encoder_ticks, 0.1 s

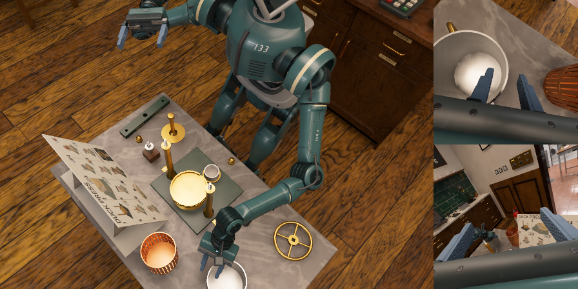R joints 49 45 -5 141 -117 71 39, 418 -149 507, 78 62 -7, 60 -78 -20, 110. L joints 45 37 -34 73 -151 72 37, 640 387 96, 52 20 -83, 36 -93 0, 40. Torso joints 401. Base. Camera 782 502 1178, -38 -34 -86, -72 70 4
2603,2556,1993,3652,721,2856,2495,110,2555,2470,1659,2877,335,2865,2473,40,401,0,0,2048

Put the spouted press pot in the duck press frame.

2603,2556,1993,3652,721,2855,2495,110,2558,2450,1650,2823,325,2824,2466,40,401,0,0,2048
